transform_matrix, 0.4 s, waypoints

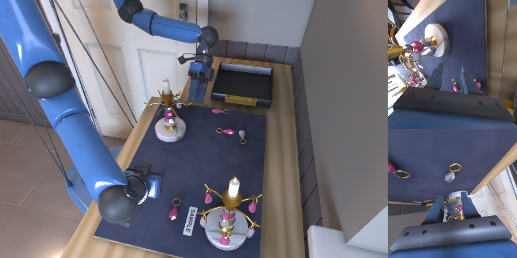R 430 -343 75, -2 79 -62, -100 -2 0, 42. L 479 -4 85, -6 -65 -76, 40 68 -61, 42. Base. Camera 634 -731 668, -16 69 -71, 98 22 0
right matrix: 0.013 -1.000 -0.017 0.430 -0.617 -0.021 0.787 -0.343 -0.787 0.001 -0.617 0.075; gripper: 0.042
left matrix: -0.913 0.404 -0.056 0.479 0.341 0.681 -0.648 -0.004 -0.224 -0.611 -0.759 0.085; gripper: 0.042
base: 0.000 0.000 0.000

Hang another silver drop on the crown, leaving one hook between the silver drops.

right matrix: 0.012 -1.000 -0.017 0.430 -0.617 -0.021 0.787 -0.343 -0.787 0.001 -0.617 0.075
left matrix: -0.397 0.917 -0.041 0.501 0.810 0.329 -0.485 0.002 -0.431 -0.226 -0.874 0.079
